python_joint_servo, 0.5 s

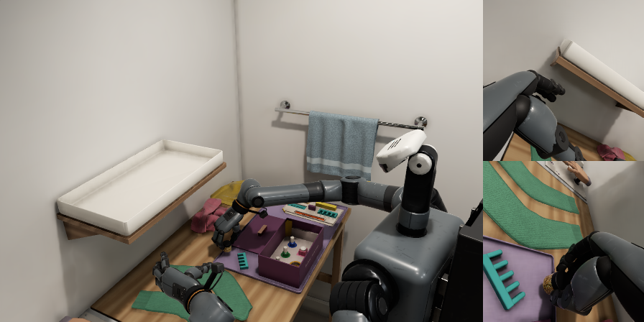R joints 66 35 -60 79 79 -55 -25, 676 7 62, 17 -5 -98, 28 96 0, 25, tips 17 26 123, 26 69 125, 6 66 125, -13 42 57. L joints -28 48 46 124 -83 43 -133, 457 359 311, 57 -77 -28, -81 -57 -10, 96, tips 17 13 122, 29 -106 123, 6 -107 125, -18 -107 121. Torso joints 558. Base. Camera -204 837 974, 62 -65 -43, -74 -67 -4
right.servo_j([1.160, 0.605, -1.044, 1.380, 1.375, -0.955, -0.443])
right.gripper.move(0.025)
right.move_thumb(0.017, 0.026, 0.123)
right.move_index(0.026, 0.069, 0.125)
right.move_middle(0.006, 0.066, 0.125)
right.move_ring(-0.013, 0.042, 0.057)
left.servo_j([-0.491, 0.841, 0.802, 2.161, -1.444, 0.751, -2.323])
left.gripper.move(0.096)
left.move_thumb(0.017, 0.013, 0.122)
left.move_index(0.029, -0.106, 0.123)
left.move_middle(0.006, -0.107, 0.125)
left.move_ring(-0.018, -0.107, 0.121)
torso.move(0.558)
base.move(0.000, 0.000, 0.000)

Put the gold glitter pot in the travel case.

right.servo_j([1.187, 0.658, -0.988, 1.444, 1.461, -1.051, -0.482])
right.gripper.move(0.010)
right.move_thumb(0.018, 0.034, 0.122)
right.move_index(0.025, 0.066, 0.124)
right.move_middle(0.006, 0.061, 0.124)
right.move_ring(-0.013, 0.043, 0.056)
left.servo_j([-0.492, 0.841, 0.803, 2.163, -1.444, 0.752, -2.322])
